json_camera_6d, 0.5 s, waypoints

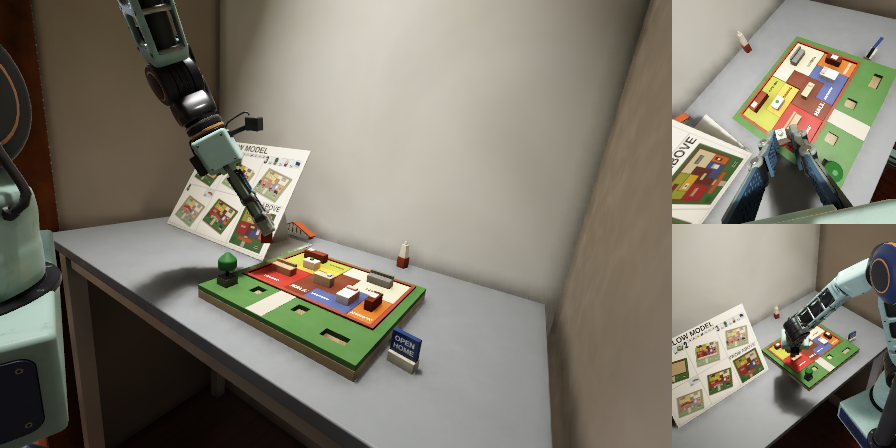R -141 -4 604, 44 83 35, 24 27 -93, 21. Base. Camera 283, 10 -96 -24
{"arm": {"position": [-0.141, -0.004, 0.604], "rotation": [0.867, -0.492, 0.082, 0.241, 0.269, -0.933], "gripper": 0.021}, "base": [0.000, 0.000, 0.000]}

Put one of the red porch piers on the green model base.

{"arm": {"position": [-0.078, 0.030, 0.511], "rotation": [0.843, -0.372, -0.389, -0.336, 0.202, -0.920], "gripper": 0.000}, "base": [0.000, 0.000, 0.000]}
